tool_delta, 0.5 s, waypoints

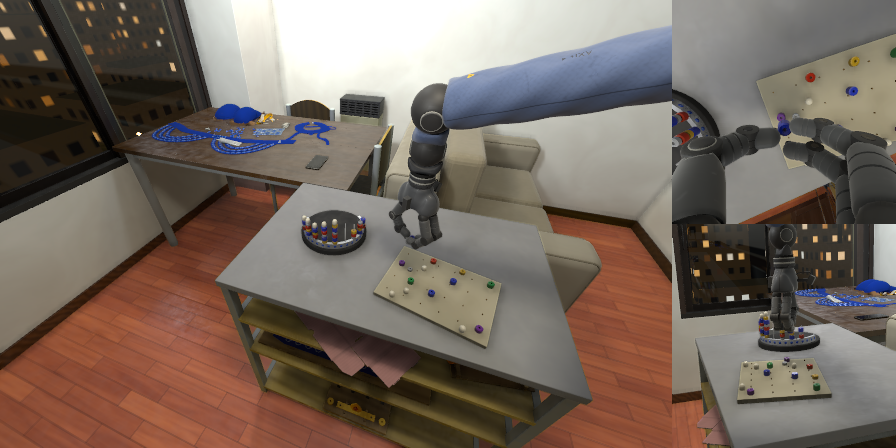R 203 512 586, 1 100 0, 59 0 -81, 6, tips 0 -16 159, 15 16 161, -15 10 158. Base. Camera 623, 0 61 79, 100 0 0

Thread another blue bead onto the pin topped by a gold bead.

R446387479501500500494t500504498i500493497m500501500 B500500500
